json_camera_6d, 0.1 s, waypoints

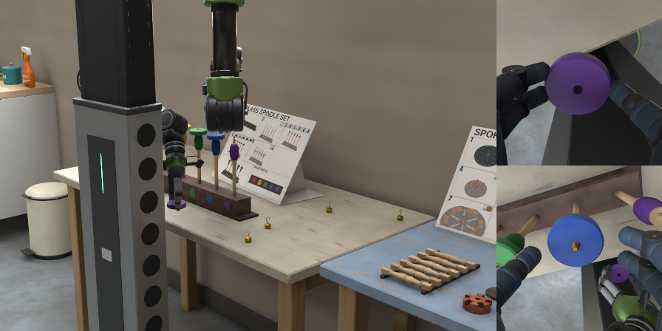R -98 -126 2244, 1 97 25, 52 21 -83, 67, tips 0 -43 146, 12 42 147, -12 41 146. L -214 108 2122, 0 96 28, 20 27 -94, 49, tips 0 33 145, 12 -32 146, -12 -33 146. Base. Camera 740, 0 -96 -26
{"right": {"position": [-0.098, -0.126, 2.244], "rotation": [0.857, -0.135, 0.497, 0.515, 0.209, -0.831], "gripper": 0.067, "thumb": [0.000, -0.043, 0.146], "index": [0.012, 0.042, 0.147], "middle": [-0.012, 0.041, 0.146]}, "left": {"position": [-0.214, 0.108, 2.122], "rotation": [0.980, -0.054, 0.190, 0.198, 0.272, -0.942], "gripper": 0.049, "thumb": [0.000, 0.033, 0.145], "index": [0.012, -0.032, 0.146], "middle": [-0.012, -0.033, 0.146]}, "base": [0.000, 0.000, 0.000]}

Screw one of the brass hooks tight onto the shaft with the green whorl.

{"right": {"position": [-0.025, -0.135, 2.225], "rotation": [0.943, -0.090, 0.320, 0.332, 0.222, -0.917], "gripper": 0.062, "thumb": [0.000, -0.039, 0.146], "index": [0.012, 0.038, 0.147], "middle": [-0.012, 0.037, 0.146]}, "left": {"position": [-0.173, 0.033, 2.134], "rotation": [0.979, -0.054, 0.199, 0.206, 0.273, -0.940], "gripper": 0.035, "thumb": [0.000, 0.019, 0.142], "index": [0.012, -0.021, 0.144], "middle": [-0.012, -0.019, 0.143]}, "base": [0.000, 0.000, 0.000]}
